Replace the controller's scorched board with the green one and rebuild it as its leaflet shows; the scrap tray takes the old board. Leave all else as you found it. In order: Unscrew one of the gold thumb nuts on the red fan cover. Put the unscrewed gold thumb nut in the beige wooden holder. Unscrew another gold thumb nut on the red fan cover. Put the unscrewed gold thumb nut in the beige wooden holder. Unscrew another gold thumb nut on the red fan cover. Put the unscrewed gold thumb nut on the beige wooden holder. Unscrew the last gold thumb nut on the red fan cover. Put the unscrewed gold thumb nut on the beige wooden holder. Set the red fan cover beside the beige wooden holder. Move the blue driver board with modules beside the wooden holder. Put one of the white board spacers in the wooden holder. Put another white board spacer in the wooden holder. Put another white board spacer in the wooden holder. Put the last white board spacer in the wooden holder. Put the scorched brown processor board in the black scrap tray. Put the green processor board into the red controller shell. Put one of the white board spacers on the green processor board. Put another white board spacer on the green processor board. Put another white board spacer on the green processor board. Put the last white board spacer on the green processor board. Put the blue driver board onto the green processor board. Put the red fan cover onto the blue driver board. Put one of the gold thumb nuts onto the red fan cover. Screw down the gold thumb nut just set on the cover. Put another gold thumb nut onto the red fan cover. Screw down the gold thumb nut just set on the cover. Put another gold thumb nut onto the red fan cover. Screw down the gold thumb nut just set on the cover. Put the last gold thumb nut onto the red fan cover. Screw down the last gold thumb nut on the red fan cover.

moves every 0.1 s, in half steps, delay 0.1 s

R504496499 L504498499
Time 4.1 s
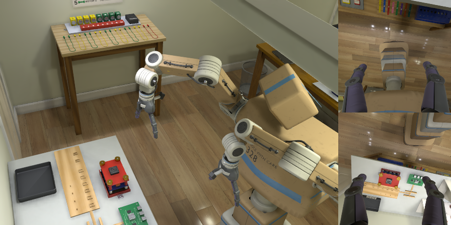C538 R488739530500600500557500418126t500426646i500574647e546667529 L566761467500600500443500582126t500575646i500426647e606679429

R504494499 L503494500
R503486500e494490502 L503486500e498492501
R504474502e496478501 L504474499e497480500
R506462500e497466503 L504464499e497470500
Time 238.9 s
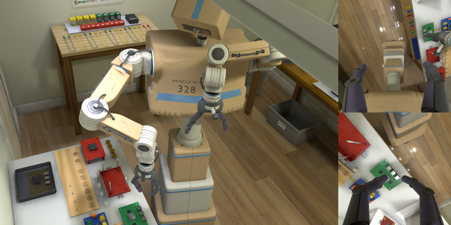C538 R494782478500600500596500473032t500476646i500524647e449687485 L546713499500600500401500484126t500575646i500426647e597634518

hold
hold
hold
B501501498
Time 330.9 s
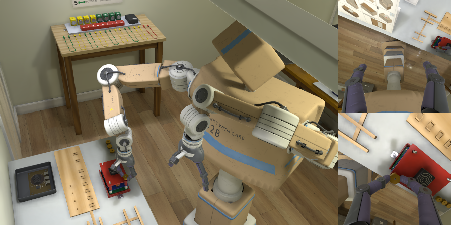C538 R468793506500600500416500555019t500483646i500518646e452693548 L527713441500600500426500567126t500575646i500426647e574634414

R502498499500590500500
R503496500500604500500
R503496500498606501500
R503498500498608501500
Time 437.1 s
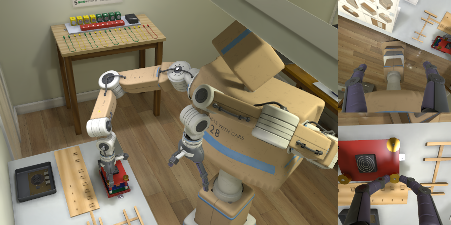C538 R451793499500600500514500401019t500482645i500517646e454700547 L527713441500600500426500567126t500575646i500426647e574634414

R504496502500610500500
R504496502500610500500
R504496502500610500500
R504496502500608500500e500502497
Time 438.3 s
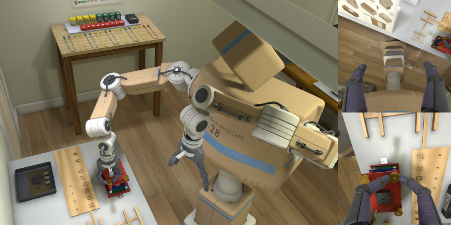C538 R451793499501600500405500470019t500482646i500517646e455703547 L527713441500600500426500567126t500575646i500426647e574634414

R504496502500410500500t500497500i500503500
R506496500500394500500t500496500i500504500
R504496499500390500500
R504496499500392500500t500499500
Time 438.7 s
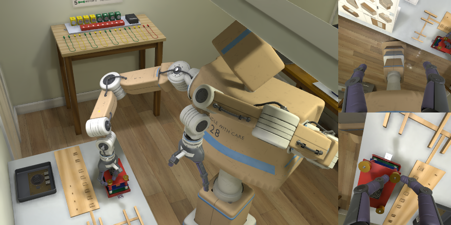C538 R451793499501600500443500418027t500478646i500522647e455702547 L527713441500600500426500567126t500575646i500426647e574634414

R503496500500390500500i500501500
R503496500500390500500t500499500i500501500e495488494
R503496500500390500500i500501500
R501496502500392500500
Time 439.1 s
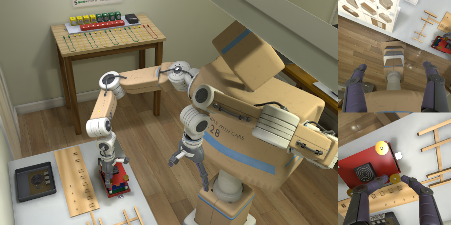C538 R451793499500600500522500403029t500477646i500523647e454700546 L527713441500600500426500567126t500575646i500426647e574634414

R503498500500392500500
R503496500500390500500
R503496500498392501500
R504496502498392501500
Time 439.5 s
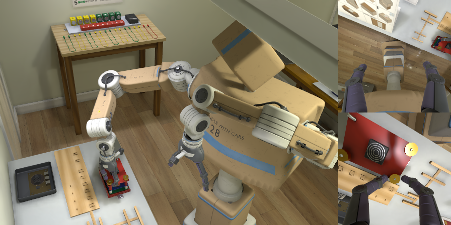C538 R451793499500600500587500451030t500476646i500523647e453698546 L527713441500600500426500567126t500575646i500426647e574634414

R503496500500392500500
R503496500500392500500e495488491
R503498500500390500500
R503496500500392500500
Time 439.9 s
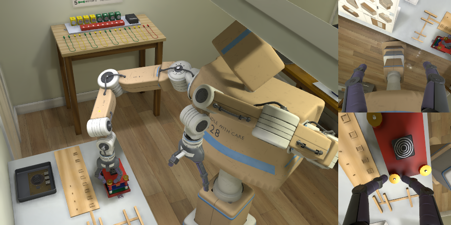C538 R451793499500600500595500530030t500476646i500523647e453696545 L527713441500600500426500567126t500575646i500426647e574634414

R503496500500390500500
R503496500498390501500
R503496500498392501500
R503496500500392500500
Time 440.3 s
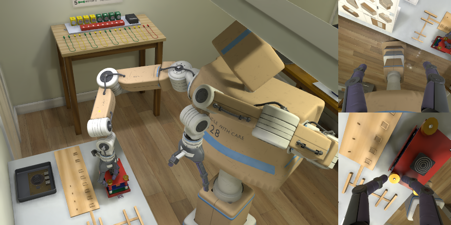C538 R451793499500600500542500591030t500476646i500523647e452695545 L527713441500600500426500567126t500575646i500426647e574634414

R504498502500392500500e496488490
R503496500498390501500
R503496500498390501500
R503498500500394500500
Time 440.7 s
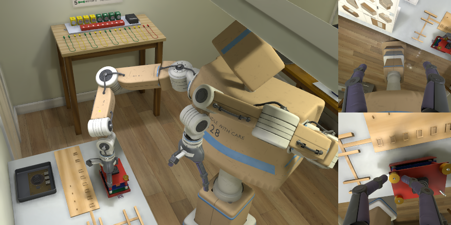C538 R451793499500600500461500592030t500476646i500523647e452693544 L527713441500600500426500567126t500575646i500426647e574634414

R503496500500400500500
R503496500500436500500
R503496500500478500500
hold
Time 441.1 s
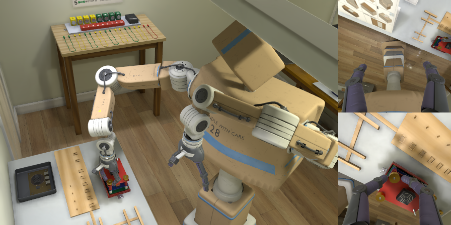C538 R451793499500600500417501555030t500476646i500523647e451692543 L527713441500600500426500567126t500575646i500426647e574634414

hold
Rt500504501i500495500
hold
Rt500505500i500495500
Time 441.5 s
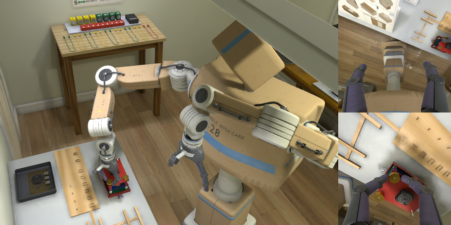C538 R451793499500600500417501555025t500479646i500520647e451692543 L527713441500600500426500567126t500575646i500426647e574634414

Rt500506500i500494500
Rt500503499i500496499
Rt500507497i500490496
Rt500511495i500484493
Rt500512495i500483493
R504496502501508502500
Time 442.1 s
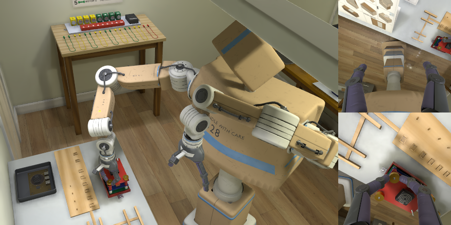C538 R451793499500600500417501555020t500481646i500518646e451692543 L527713441500600500426500567126t500575646i500426647e574634414

R504496502501546502500
R503496500500588500500
R503496500500606500500
R503496500500608500500
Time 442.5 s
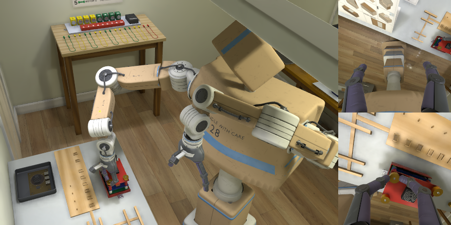C538 R451793499500600500449500586020t500481646i500517646e452693544 L527713441500600500426500567126t500575646i500426647e574634414

R503496500500610500500
R503496500500610500500e501506502
R503496500501608502500
R503496500501608502500
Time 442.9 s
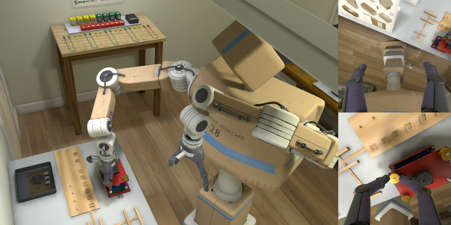C538 R451793499500600500529500596020t500481646i500518646e452695544 L527713441500600500426500567126t500575646i500426647e574634414

R503496500500610500500
R503496500500612500500
R503496503501610502500e500502497
R504496502501610502500
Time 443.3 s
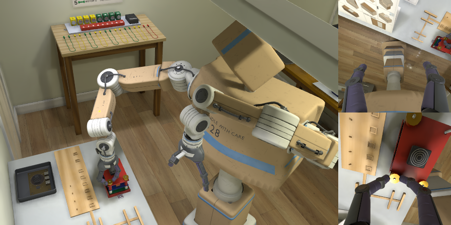C538 R451793499500600500590500543019t500481646i500518646e453697545 L527713441500600500426500567126t500575646i500426647e574634414

R503496500500612500500
R501496502500610500500
R503496503500610500500
R504496502500610500500
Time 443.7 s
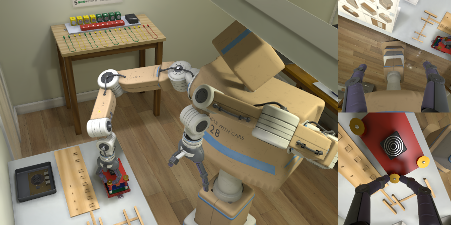C538 R451793499500600500592500461019t500482646i500518646e453698546 L527713441500600500426500567126t500575646i500426647e574634414

R503496500500608500500
R504496502500610500500
R504496502500610500500
R504496502500612500500e500502497
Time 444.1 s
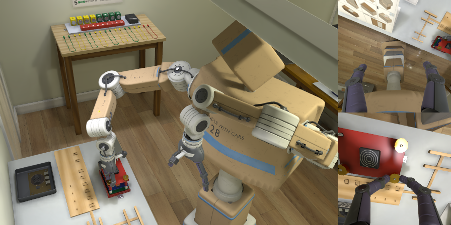C538 R451793499500600500534500406019t500482646i500518646e454701547 L527713441500600500426500567126t500575646i500426647e574634414

R504496502500610500500
R503494500500610500500
R504496502500610500500
R504496502500610500500
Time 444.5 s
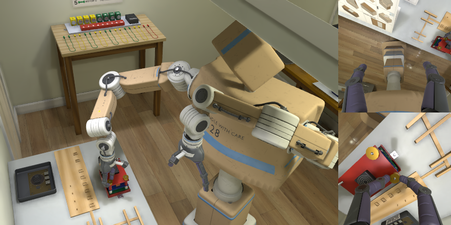C538 R451793499500600500453500412020t500482646i500518646e455702547 L527713441500600500426500567126t500575646i500426647e574634414

R503494500500610500500
R503496500500602500500
R503496500500562500500
hold
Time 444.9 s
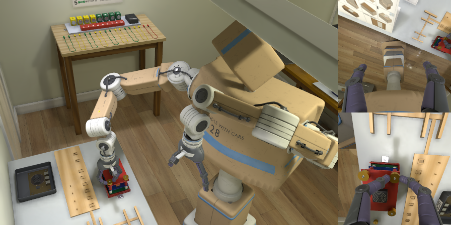C538 R451793499500600500405500470019t500482646i500518646e455703548 L527713441500600500426500567126t500575646i500426647e574634414

hold
R503494500500500500500
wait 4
R504494502
hold
hold
R504492502500496500500t500505498i500491497
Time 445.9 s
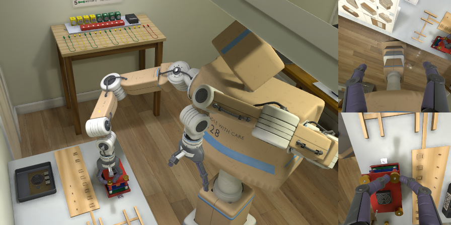C538 R451793499500600500404500473020t500482646i500518646e456703548 L527713441500600500426500567126t500575646i500426647e574634414

R504492502500486500500t500501500i500499500
R503494500500452500500t500498500i500502500
R503494500500416500500t500495500i500504500
R503496500500398500500e493488492
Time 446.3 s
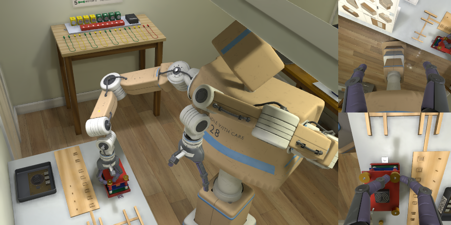C538 R451792499501600500414500449023t500481646i500520647e455703548 L527713441500600500426500567126t500575646i500426647e574634414

R503496500500398500500t500498500
R503496500500398500500t500499500
R503496500500396500500
R503498500500394500500
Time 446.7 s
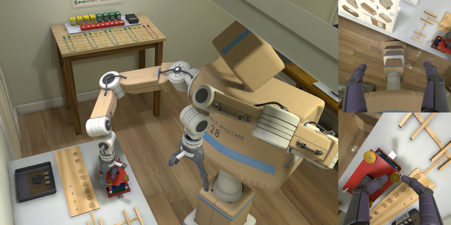C538 R451792499501600500474500403029t500477646i500523647e454700547 L527713441500600500426500567126t500575646i500426647e574634414

R503498500498394501500t500499500
R503496500498396501500
R503496500501396502500
R503496500501396502500e496490493
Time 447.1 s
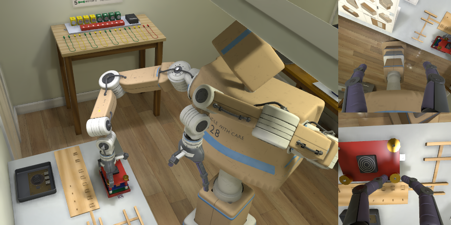C538 R451792499500600500551500414030t500476646i500523647e454699546 L527713441500600500426500567126t500575646i500426647e574634414

R503496500500398500500
R503496500500396500500
R504498502500394500500
R503496500500394500500
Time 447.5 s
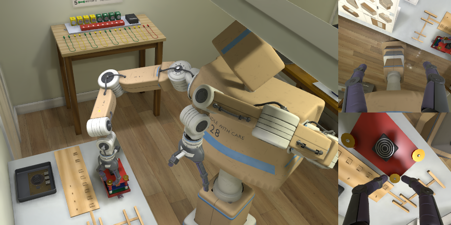C538 R451792499500600500597500475030t500476646i500523647e453698546 L527713441500600500426500567126t500575646i500426647e574634414

R503496500500396500500
R503496500500398500500
R504496502500398500500e496490493
R504496499498398501500
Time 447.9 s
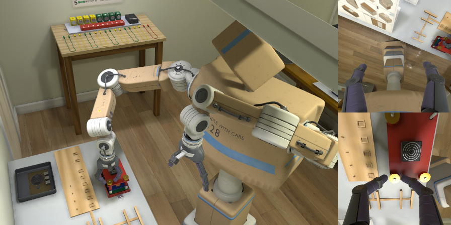C538 R451792499500600500586500552030t500476646i500523647e453696545 L527713441500600500426500567126t500575646i500426647e574634414

R503496500498396501500
R501496502500398500500
R503496500500398500500
R503498500500396500500
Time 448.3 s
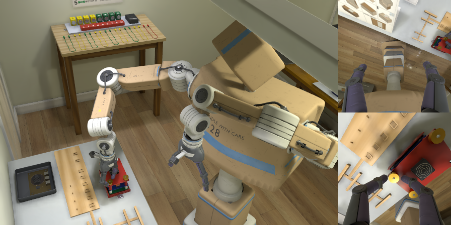C538 R451792499500600500524500597030t500476646i500523647e452695545 L527713441500600500426500567126t500575646i500426647e574634414

R503498500500398500500e496488493
R503496500498396501500
R504496499498396501500
R504496502500398500500
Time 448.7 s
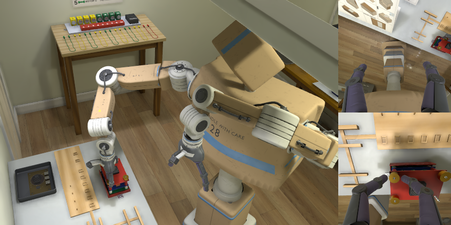C538 R451792499500600500448500585030t500476646i500523647e452692544 L527713441500600500426500567126t500575646i500426647e574634414

R503496500500402500500
R503496500500440500500
hold
hold
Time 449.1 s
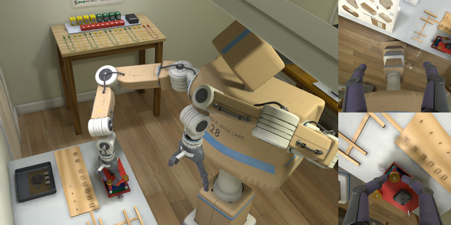C538 R451792499500600500410500544030t500476646i500523647e451692543 L527713441500600500426500567126t500575646i500426647e574634414

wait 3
R503498500
hold
R503498500
hold
hold
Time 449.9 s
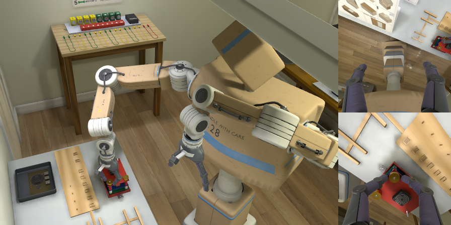C538 R451793499500600500411500545030t500476646i500523647e451692543 L527713441500600500426500567126t500575646i500426647e574634414

Rt500504500i500494499
hold
Rt500504501i500494500
Rt500504500i500495500
Rt500501500i500499500
Rt500504498i500493497
Rt500508497i500487495
Rt500511496i500484493
R504496502500506500500t500510496
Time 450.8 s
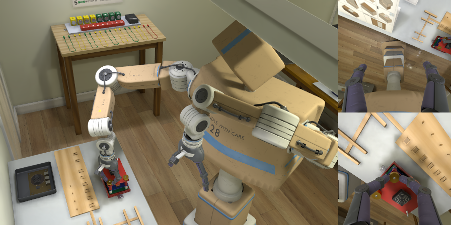C538 R451793499500600500411500545020t500481646i500517646e451692543 L527713441500600500426500567126t500575646i500426647e574634414

R504496502500546500500t500511496i500484494
R503496500501588502500
R503496500501606502500
R503496500500610500500
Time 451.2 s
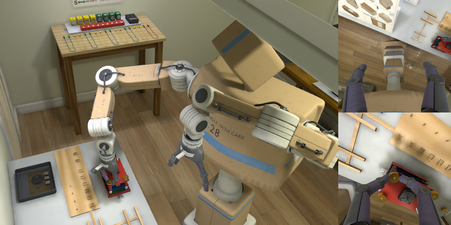C538 R451793499500600500438500578019t500481646i500517646e452693544 L527713441500600500426500567126t500575646i500426647e574634414

R503496500500610500500e500502500
R503498500500608500500
R503496500501610502500
R503496500501610502500
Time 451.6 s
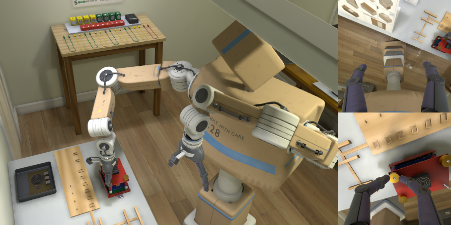C538 R451793499500600500516500599019t500481646i500517646e452695544 L527713441500600500426500567126t500575646i500426647e574634414

R501498502500612500500
R501498502500610500500
R501496502501608502500
R503496503501610502500
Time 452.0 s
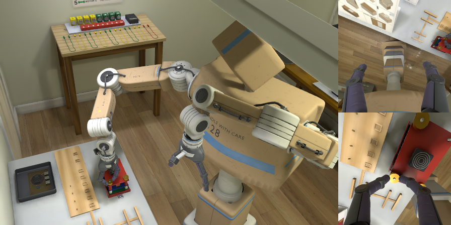C538 R451793499500600500584500554019t500481646i500517646e453697545 L527713441500600500426500567126t500575646i500426647e574634414

R503498503500610500500
R503498503500612500500e502504499
R503496503500610500500
R503496503500612500500
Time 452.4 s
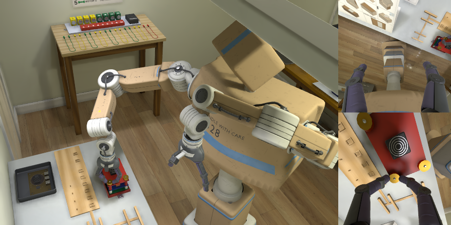C538 R451793499500600500597500474019t500481646i500517646e453698546 L527713441500600500426500567126t500575646i500426647e574634414

R503498503500612500500
R503498503502608499500
R503498503502610499500
R504498502501610502500
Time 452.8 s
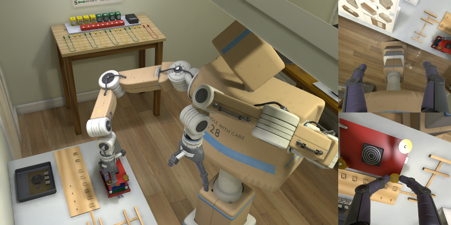C538 R451793499500600500545500411019t500482645i500518646e454700547 L527713441500600500426500567126t500575646i500426647e574634414

R504498502501610502500
R504496502500610500500e500502500
R504498502500610500500
R504498502500608500500
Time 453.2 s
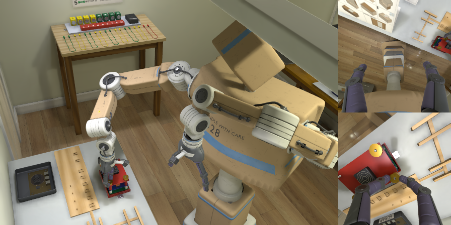C538 R451793499500600500464500407019t500482645i500518646e455701547 L527713441500600500426500567126t500575646i500426647e574634414

R504498502500610500500
R504498502500602500500
R504498502500564500500
R504498502500524500500
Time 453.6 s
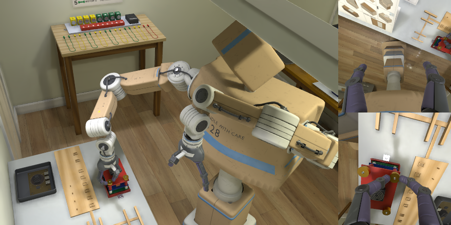C538 R451793499500600500410500457019t500482645i500518646e455703547 L527713441500600500426500567126t500575646i500426647e574634414

hold
hold
R503496500
hold
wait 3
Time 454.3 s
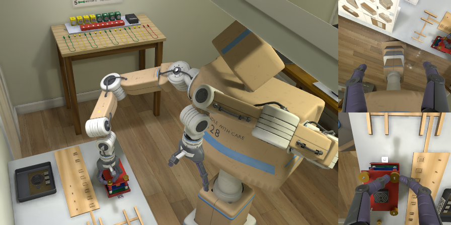C538 R451793499500600500408500461021t500481646i500518647e455703547 L527713441500600500426500567126t500575646i500426647e574634414

Rt500507498i500487496
Rt500502499i500496499
Rt500499500i500501500
Rt500497500i500503500
Rt500495500i500505500
Rt500494500i500506500
Rt500497500i500504500
hold
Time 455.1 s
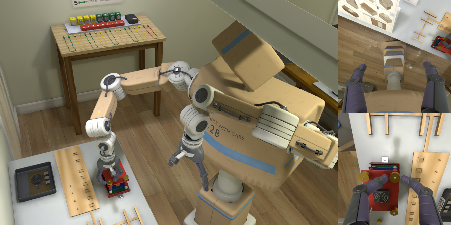C538 R451793499500600500408500461032t500475646i500524647e455703547 L527713441500600500426500567126t500575646i500426647e574634414

R503494500
R503476500
R503458503498498501500e491472505
R501460513498488501500e491464511
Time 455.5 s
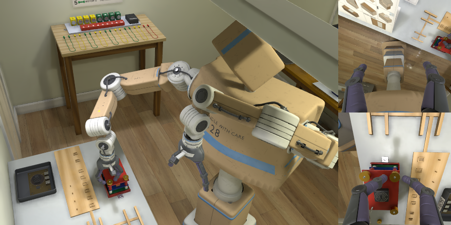C538 R451790499500600500408500461033t500475646i500525647e454700548 L527713441500600500426500567126t500575646i500426647e574634414

R500470527500472500500e495466518
R494484551502448499500e502470538
R488494572502426499500
R488496583500414500500
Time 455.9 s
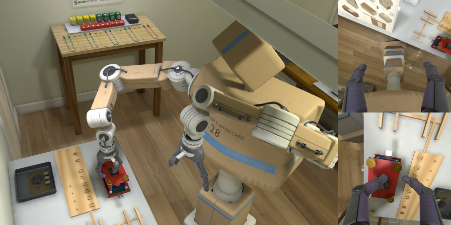C538 R449785507500600500424500435033t500475646i500525647e455693557 L527713441500600500426500567126t500575646i500426647e574634414

R487496586500408500500
R489496587500406500500
R489496587500406500500
R489498587500406500500
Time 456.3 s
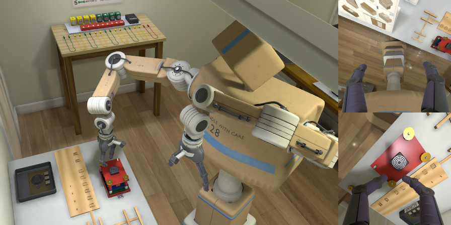C538 R446785526500600500482500402033t500475646i500525647e460686571 L527713441500600500426500567126t500575646i500426647e574634414

R486500587500406500500
R486510584500406500500
R488520583500406500500
R489528581500406500500
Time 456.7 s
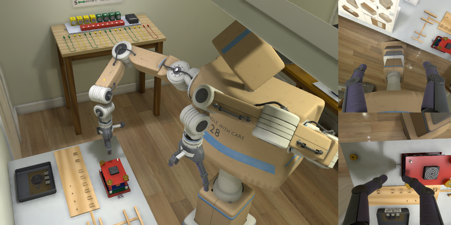C538 R443787545501600500550500414033t500475646i500525647e465680579 L527713441500600500426500567126t500575646i500426647e574634414

R488532580498406501500
R488532580498406501500
R488530577500408503500
R491532577500408503500
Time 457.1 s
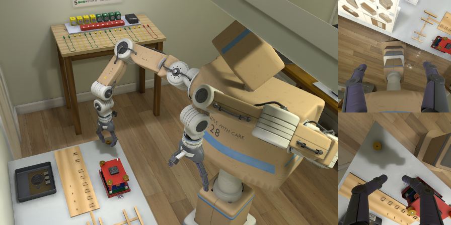C538 R439795563501600500594499467033t500475646i500525647e467680581 L527713441500600500426500567126t500575646i500426647e574634414

R491534577501408502500
R490530570501416502500
R494522556498432501500
R497510532500462503500
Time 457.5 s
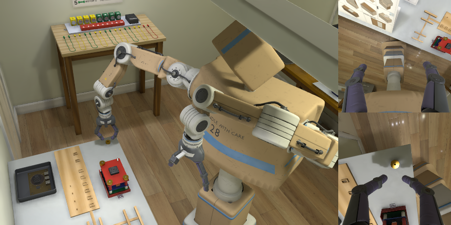C538 R437803578501600500595499530033t500475646i500525647e466684580 L527713441500600500426500567126t500575646i500426647e574634414

hold
R503496500501498502500
hold
hold
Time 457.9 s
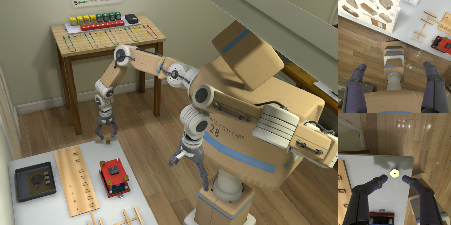C538 R436804581500600500591500541033t500475646i500525647e466685580 L527713441500600500426500567126t500575646i500426647e574634414

R503512497t500499500
R505528496
R504526499
R502520499
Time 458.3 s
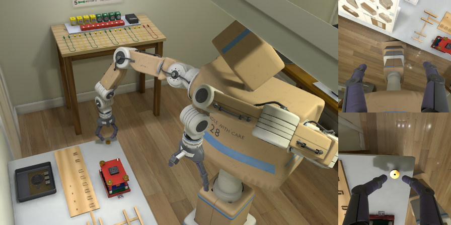C538 R436808581500600500591500541034t500474646i500525647e465689578 L527713441500600500426500567126t500575646i500426647e574634414

R503518500
R503516500
R504506499
hold
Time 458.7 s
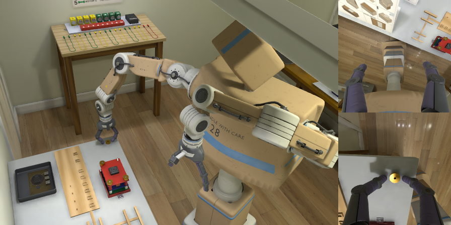C538 R436812581500600500591500541034t500474646i500525647e465692576 L527713441500600500426500567126t500575646i500426647e574634414

R503496500
hold
Rt500504500i500494500
hold
Rt500504500
